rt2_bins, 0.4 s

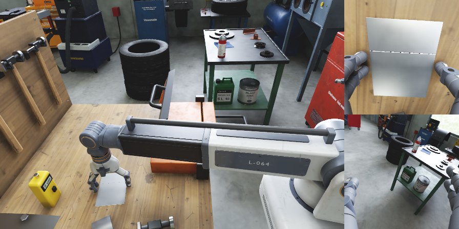R 653 -194 208, 77 60 -21, 64 -69 34, 126, tips 0 -75 146, 12 74 147, -12 74 147. L 161 784 15, 0 1 -100, 15 -99 -1, 100, tips 0 59 145, 12 -58 146, -12 -58 146. Camera -303 495 685, 79 9 -60, 7 -100 -5

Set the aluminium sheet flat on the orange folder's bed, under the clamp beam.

0 128 128 128 128 128 128 0 128 128 128 128 128 128 128 128 128 128 128 128 128 128 128 109 128 117 128 128 140 129 128 140 129
